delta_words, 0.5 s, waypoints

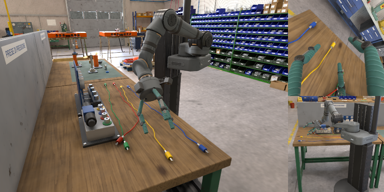R 62 345 577, 24 57 -78, 18 -82 -55, 109. Base. Camera 432, 0 36 93, 100 1 0

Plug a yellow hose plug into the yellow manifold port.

R down 42 tipaway 0 close 62
